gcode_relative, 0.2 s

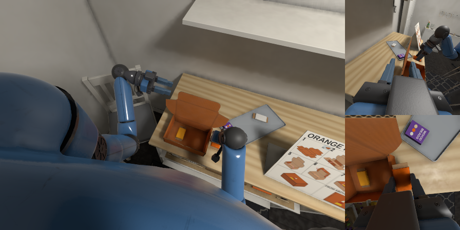R 382 -98 109, 28 5 -96, 2 -100 -5, 43. L 473 196 275, 19 -95 -24, -98 -20 2, 40. Base. Camera 90 24 768, 46 18 -87, 37 -93 0

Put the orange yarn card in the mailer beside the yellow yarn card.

T1 G91 G1 X2.1 Y51.8 Z-2.8 A0.6 B0.8 C0.0 S39.5
